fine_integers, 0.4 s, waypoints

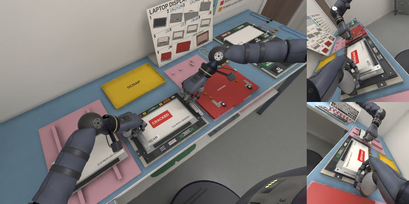R 478 -170 34, -11 10 -99, 17 98 8, 0, tips 18 39 106, 19 53 108, 6 45 63, -10 43 56, -22 42 51. L 487 102 33, -12 -9 -99, -10 99 -8, 0, tips 18 -38 106, 19 -53 108, 6 -45 62, -10 -43 56, -22 -42 51. Base. Camera 216 185 634, 50 -30 -82, -57 -82 -5
47841,-16981,3355,-2481,-30063,-1337,0,1771,3868,10585,1897,5264,10786,614,4477,6271,-975,4336,5558,-2198,4193,5075,48740,10245,3299,1449,-30060,1300,0,1762,-3821,10604,1897,-5265,10790,636,-4517,6247,-1035,-4318,5596,-2211,-4205,5072,0,0,0

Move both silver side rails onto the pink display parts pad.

47428,-26621,3660,-2295,-30076,-1353,0,1796,4456,10280,1983,4750,10369,612,4408,6347,-985,4360,5544,-2165,4194,5073,48139,-3324,3549,1290,-30117,1302,0,1862,-4672,10154,2046,-4515,10341,635,-4526,6249,-1070,-4270,5561,-2172,-4203,5065,-2,1,1
